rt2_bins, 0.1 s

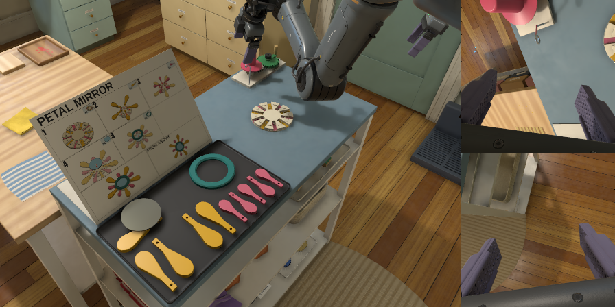R 404 -342 136, 22 29 -93, 74 -67 -3, 94. L 541 253 198, 34 6 -94, -93 15 -33, 94. Base. Camera -431 747 813, 64 -30 -71, -42 -91 0

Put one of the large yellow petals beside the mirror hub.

0 128 128 128 128 128 128 0 127 139 129 148 127 110 0 128 128 128
